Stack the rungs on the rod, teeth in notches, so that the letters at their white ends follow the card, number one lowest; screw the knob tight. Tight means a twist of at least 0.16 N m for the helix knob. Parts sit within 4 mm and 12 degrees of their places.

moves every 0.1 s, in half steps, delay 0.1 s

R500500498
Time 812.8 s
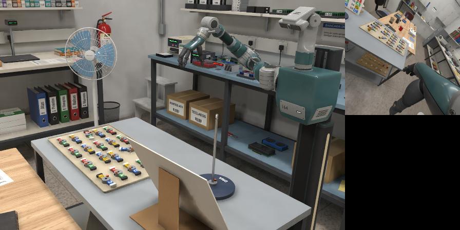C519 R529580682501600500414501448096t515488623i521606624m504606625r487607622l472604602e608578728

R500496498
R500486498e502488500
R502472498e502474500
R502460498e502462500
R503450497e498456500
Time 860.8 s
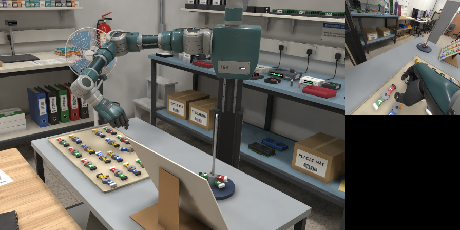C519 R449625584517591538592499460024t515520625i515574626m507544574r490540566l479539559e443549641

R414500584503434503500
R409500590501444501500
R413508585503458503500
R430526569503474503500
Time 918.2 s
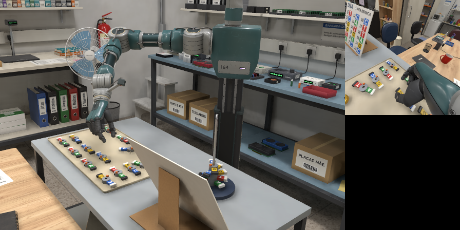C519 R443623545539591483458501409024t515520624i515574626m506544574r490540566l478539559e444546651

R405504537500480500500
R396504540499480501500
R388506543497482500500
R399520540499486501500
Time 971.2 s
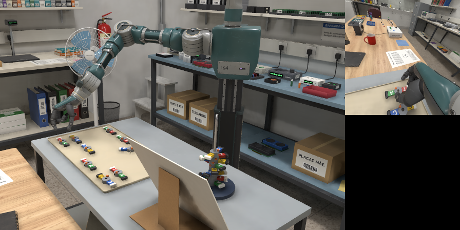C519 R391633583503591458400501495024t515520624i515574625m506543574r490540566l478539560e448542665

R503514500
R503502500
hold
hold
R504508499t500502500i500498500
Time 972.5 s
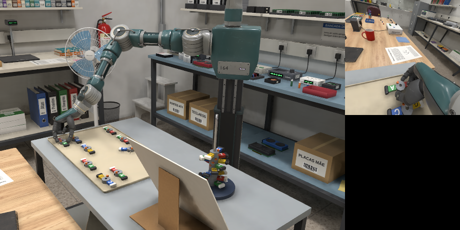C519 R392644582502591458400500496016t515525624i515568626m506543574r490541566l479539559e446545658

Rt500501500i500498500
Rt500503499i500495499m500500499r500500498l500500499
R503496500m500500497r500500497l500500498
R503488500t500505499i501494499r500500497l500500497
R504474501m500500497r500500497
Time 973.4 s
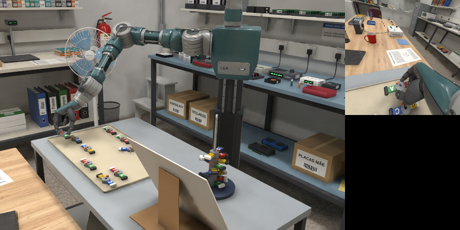C519 R396630580503591458400500493014t515526624i515566626m506543569r490541561l479540555e449542666

R598436443500468500500
R608444436500458500500
R607450435500446500500
R607450432500436500500
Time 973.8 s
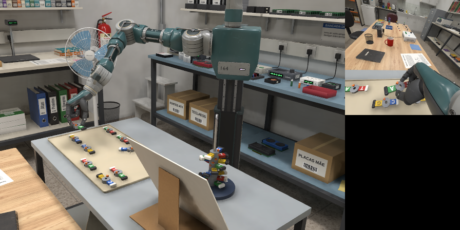C519 R416618568514591461406500466014t515526624i515566626m507543569r490541561l479540555e450539669

R604452435500430500500
R604452435500430500500e492502480
R604452435500430497500e489510474
R602452433500430497500e485520464
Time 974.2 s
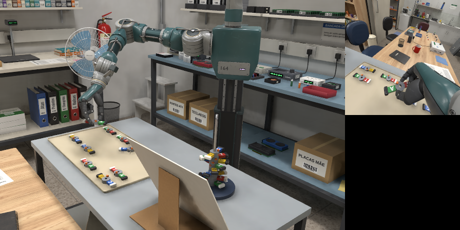C519 R437609555531591472432500427014t515526624i515566626m507543569r490541561l479540555e449539665

R604454435500430500500
R604452435500430500500
R605450433500428500500
R605450433499428499500
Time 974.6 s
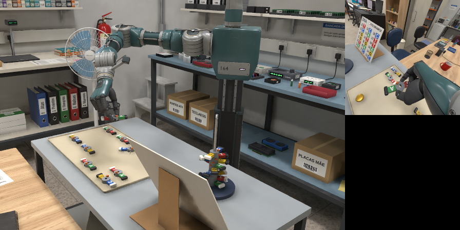C519 R457600543540591489473501404014t515526624i515566626m507543569r490541561l479540555e445545653

R607452435499430499500
R607452435500430500500
R607452435500430500500e501526370
R608450436500430500500
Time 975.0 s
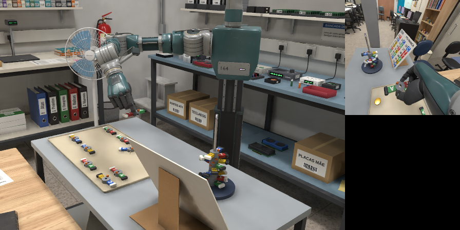C519 R478590530541591510522500402014t515526624i515566626m507543569r490541561l479540555e443552630

R608450436500432500500
R611452436500432500500
R615452435500438500500
R618450435500444500500e569486354
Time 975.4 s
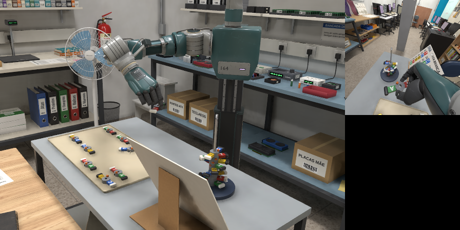C519 R499581517533591527564500423014t515526624i515566626m507543569r490541561l479540555e451554600

R619458433500454500500t502505499e579478366
R619466433500466500500
R617482436500478500500
R608490442497488500500
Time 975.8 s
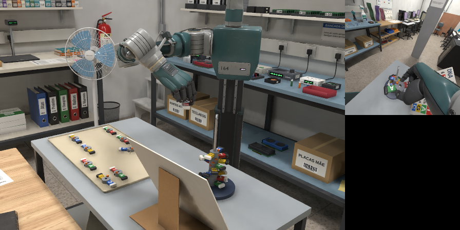C519 R522574504525590535581500442014t516526624i515566626m507543569r490541561l479540555e467550575

R581500457
R551500472
R523500489500500500500
Rt499505499
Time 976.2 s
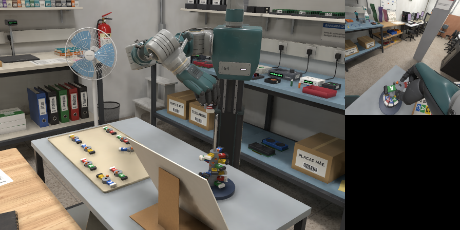C519 R534574497524591535583500444014t516526624i515566626m507543569r490541561l479540555e476550567

hold
hold
Rt501509498i501491497m500500499l500500499
Rt501513497i501487496m500501498r500500498l500500498
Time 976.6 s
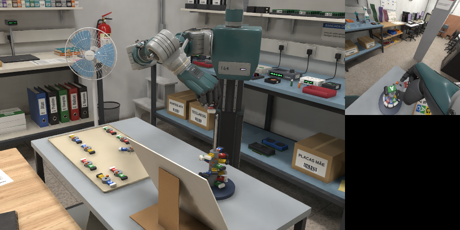C519 R534574497524591535583500444013t515526624i515565626m507543568r490541561l479540555e476550567

R503500503t501514497m500500497r500500497
Rm500500497l500501498
Rm500500497r500501498l500501498
hold
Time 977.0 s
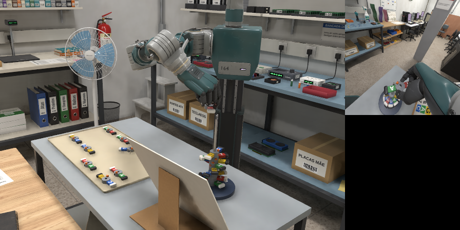C519 R534574497524591535583500444013t515527624i515565625m507544564r490542557l478541552e476550567

hold
R511502506m500501499r499501499l500500499
R520506509
R527510513e499504501
R530512513e499504501
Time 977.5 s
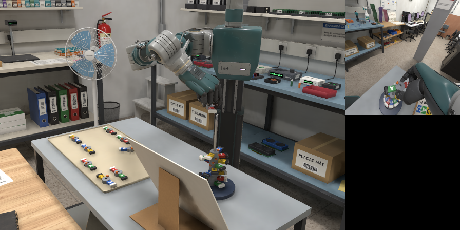C519 R536575498524591535583500444013t515527624i515565625m507545563r490543556l478541551e476550567

R527514513
R520516509
R510512504
R504508504
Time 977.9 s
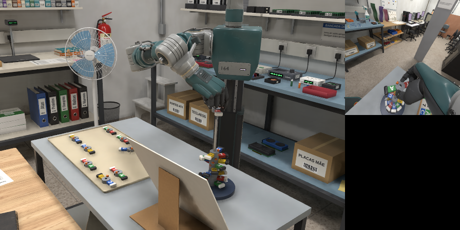C519 R540578499524591535583500444013t515527624i515565625m507545563r490543556l478541551e476552568

R503506503
R503506503
R503506500
R503506503
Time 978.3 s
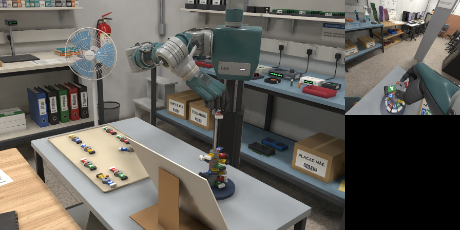C519 R540579500524591535583500444013t515527624i515565625m507545563r490543556l478541551e475553568

hold
R503500503
hold
hold
hold
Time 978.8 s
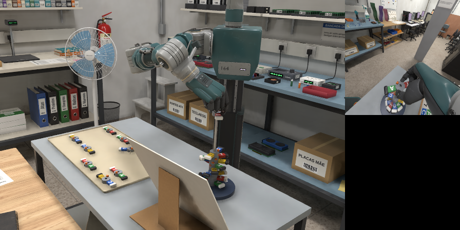C519 R540580499524591535583500444013t515527624i515565625m507545563r490543556l478541551e475553568

R503522503
R503542503
R501538501
R501514501
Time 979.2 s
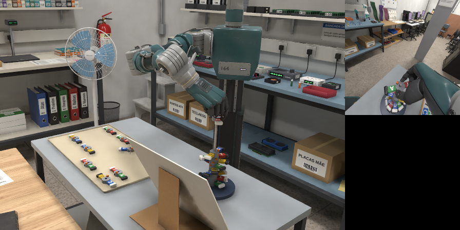C519 R540586500524591535583500444013t515527624i515565625m507545563r490543556l478541551e475556568

hold
hold
hold
R503518500
R503540500
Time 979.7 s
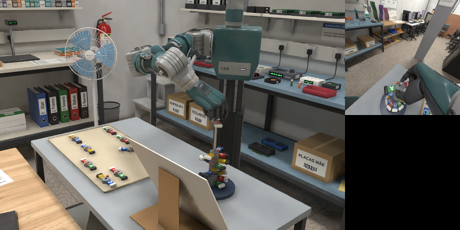C519 R540586500524591535583500444013t515527624i515565625m507545563r490543556l478541551e475557569

R503576503500502500500e500532506
R503596503e501540507
R501592501
R503566500
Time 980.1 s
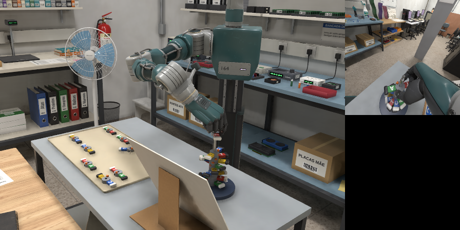C519 R540602500524591535582500443014t515527624i515565625m507545563r490543556l478541551e476564570

R504538501
R503522503
R501514501
R501510501t500511498i502490498
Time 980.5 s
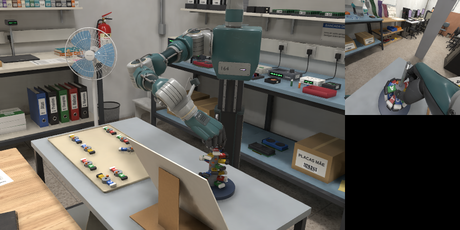C519 R540610500525591535582500443014t515527624i515565625m507545563r490543556l478541551e476567570

Rt500504499i501497499
Rt500499500i500501500
Rt500498500
Rt500498500i500501500
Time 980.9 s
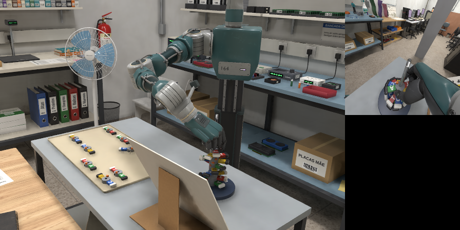C519 R540611499524591535582500443016t515524625i515567626m507545563r490543556l478541551e476567570

Rt500498500i500502500
R503498503t500495500i500506500m500500502r500499501l500499501
Ri500506500m500499505r500498504l500500503
Rm500498507r500499504l501499503
Ri500502500m500499507r500499503l501499505
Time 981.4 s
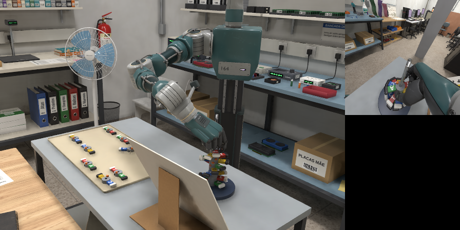C519 R540611500524591535582500443023t515520625i515573626m507544567r490541559l478541553e476567570

Rm500500505r501498504l501499504
Rm500500504l500500503
Rr500499503l500500502
hold
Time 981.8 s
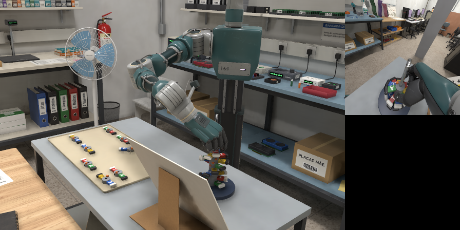C519 R540611500524591535582500443024t515519625i515574626m507543574r490539564l478540558e476567570

Rr500501502l501499502
hold
R501492499
R497478494
R486464480
R469454460
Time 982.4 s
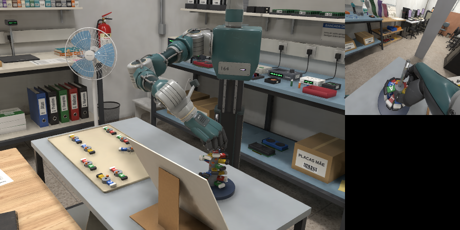C519 R539608498524591535582500443024t515519625i515574626m507543574r491540566l479539560e477566569

R452460460
R444474485
R433496532501498501500e462496529
R424510574499496501500e426506564
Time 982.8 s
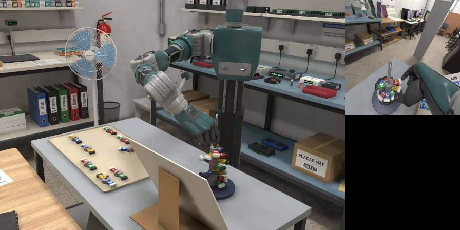C519 R529602493524591535582500443024t515519625i515574626m507543574r491540566l479539560e476562569

R417522604499490501500e414514584
R417528615500484500500e421516591
R418528614503480500500
R420528612503476500500
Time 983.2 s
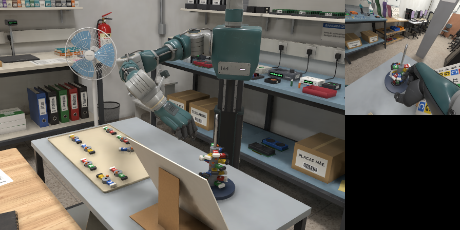C519 R512606513521591536586500450024t515519625i515574626m507543574r491540566l479539560e460565587

R418528614501472501500
R417528615500470500500
R417528615500472500500e461492580
R417528615503472500500
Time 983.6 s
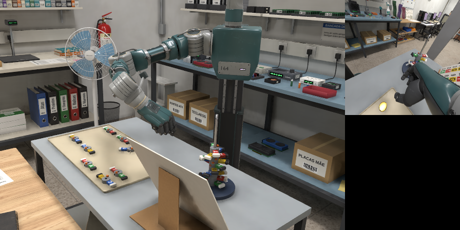C519 R495612535514591539594500466024t515519625i515574626m507543574r491540566l479539560e451565604

R417528615501472501500
R420528615501470501500
R417528615501472501500
R417528615503472500500
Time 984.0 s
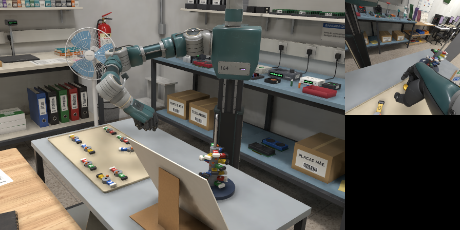C519 R478617558506591541599500485024t515519625i515574626m507543574r491540566l479539560e445562621

R417526615501474499500
R417526615500478500500
R425534604501484501500
R440550584501490501500
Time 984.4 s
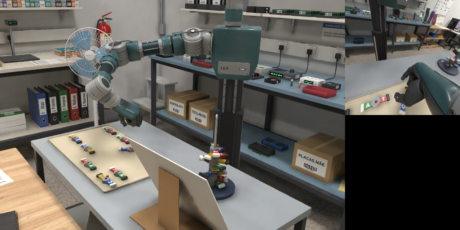C519 R461623581500591541600500500024t515519625i515574626m507543574r491540566l479539560e443557636

R461558555
R480554528
R494536508
R501516501
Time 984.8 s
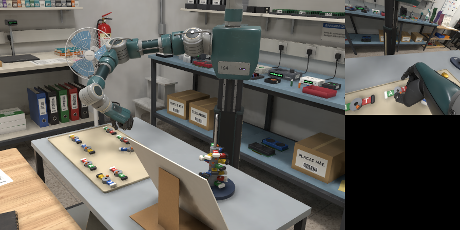C519 R453634591499591542600500503024t515519625i515574626m507543574r491540566l479539560e444558638

hold
hold
R506510503t500502500i500498500
R506522503500498500500t500505499i500495499m500500499r500500499l500500499
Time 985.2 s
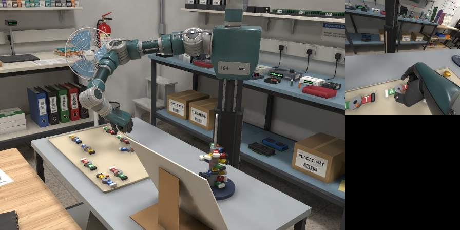C519 R453635591499591542600500503024t515520625i515573626m507543574r491540566l479539560e444558638

R504536501t500502500i500498500m499500500r499500500l500500499
R503540500l500501500
R501532501r500500501l500500501e502510484
R503518503t500502500i500497500
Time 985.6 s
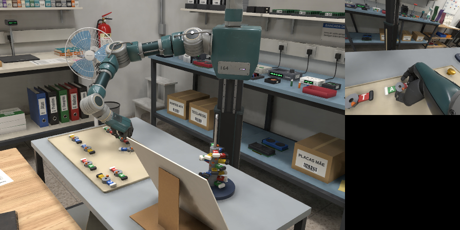C519 R454643591499591542600499504021t515522624i515572626m506543574r490540566l479539560e444561635

Rt500505500i500495500
Ri500495500
Rt500505500i500495500
Rt500505500i500495500
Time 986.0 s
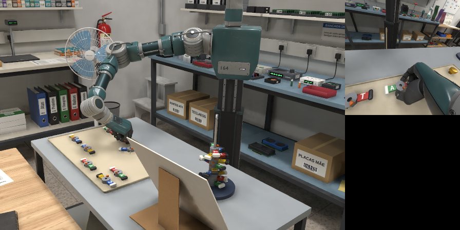C519 R454643591498591542600500504014t515527625i515567626m506543574r490540566l479539560e444561635

Rt500503499i500496499r500500499l500500499
Rt500503499i500495499m500500498r500500497l500500497
R501488501m501500497
R503470500t500504499i500496499m501500497r500500497l501500497
R511438492500504500500m500500497r500501498l501501498
R523414480500512500500
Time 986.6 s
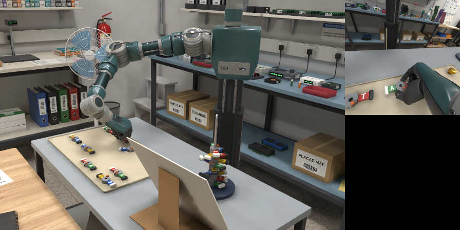C519 R454640591498591542600500504014t515526624i515566626m507543571r490540563l479539557e444559636

R543406452500528500500
R560416427500546500500
R565432412500560500500
R557444413500566500500m500501499r499500499l500500499
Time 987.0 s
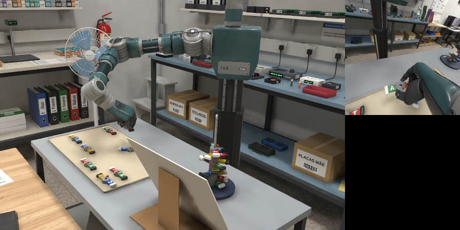C519 R463623580508591541598500482014t515526624i515566626m506543569r490541562l479540556e443556637

R549454421499570499500
R546458427499572499500
R543460433499572499500
R543460433497570500500
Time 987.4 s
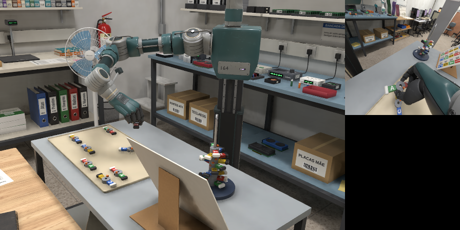C519 R473614564526590534579500439014t515526624i515566626m506544568r490541561l479540555e443553640

R545460434497570500500
R546460435499572501500
R547462440500572500500
R546462444499570501500
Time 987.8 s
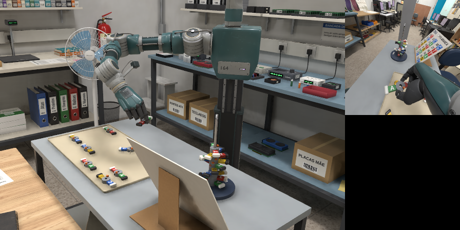C519 R482606550538591518542501409014t515526624i515566626m506544568r490541561l479540555e443551643

R547464448497568500500
R546464452497564500500
R549466458499562499500
R548464461500562500500e498508463
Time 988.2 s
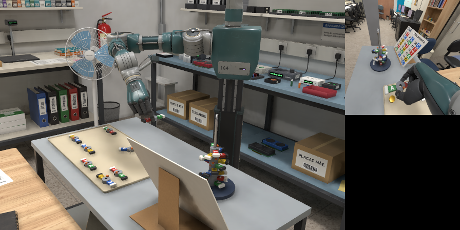C519 R490599539542591500498501400014t515526624i515566626m506544568r490541561l479540555e443551641

R550464462500564500500e498512449
R553462462497568500500e504518424
R557462464497570500500e511524397
R561460465499572499500
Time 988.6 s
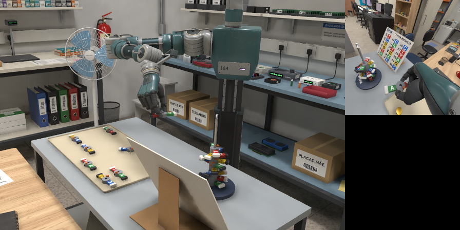C519 R500592531538591482455500411014t515526624i515566626m506544568r490541561l479540555e444554626

R563460470500572500500
R563460472500572500500
R564462477500568500500
R561466479501560499500e574486364
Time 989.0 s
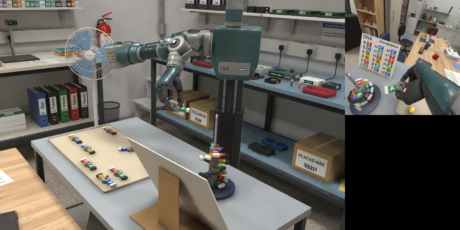C519 R511584523525590465419500442014t515526624i515566626m506544568r490541561l479540555e454559595

R561468482503552500500e569444385
R567468479503550500500
R582466475501550501500e597348402
R594468467500546500500e614344416
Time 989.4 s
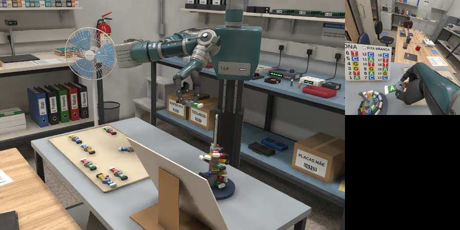C519 R523577519511591459403501475014t515526624i515566626m506544568r490541561l479540555e470540572

R598476460500536500500e622374433
R591488458501522499500e612418452
R567496462e582442473
R540500472e552462488
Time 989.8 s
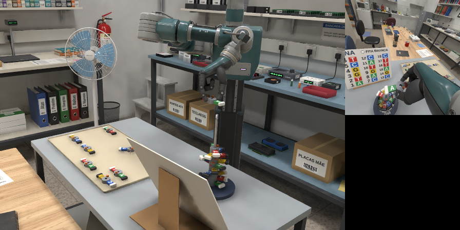C519 R540574510501591458400500497014t515526624i515566626m506544568r490541561l479540555e492520562

R519500487
hold
hold
hold
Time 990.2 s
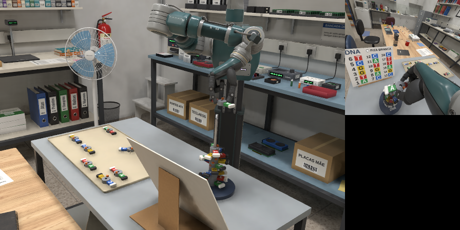C519 R543574508502591458400500497014t515526624i515566626m506544568r490541561l479540555e495518561

hold
Rt499508498i501492498
Rt500512497i502488496m500500498r500501498l500501498
Rt500512497i502488496m500500497r500501497
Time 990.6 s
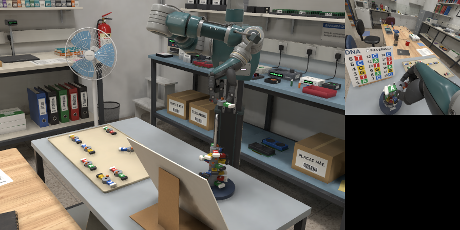C519 R543574507502591458400500497013t514527624i515565625m506544568r490541560l478540554e495518561

Rt501513497i502487497m500500497l500501498
Rm500500497r500501498l500501498
Rm500501498r500501498
R500500497
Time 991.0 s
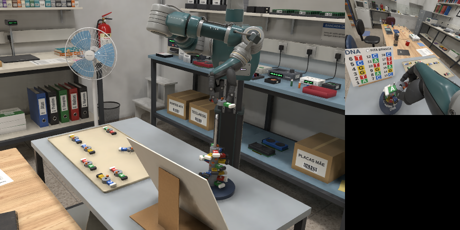C519 R543574508502591458400500497013t514527624i515565626m506544564r490542557l478542552e495518561

R496504490e501494501
R490510482e504486504
R486512474e506488503
R486514474e500500500
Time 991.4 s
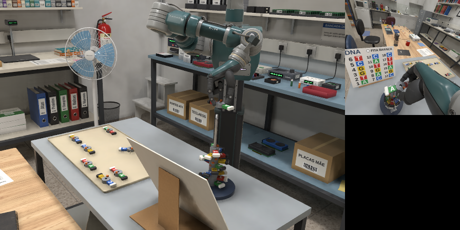C519 R541576504502591458400500497013t514527624i515565626m506545564r490542557l478542551e495516562

R490516482e501508496
R496516490
R500512497
R503508500t502514497m500500499r500501499
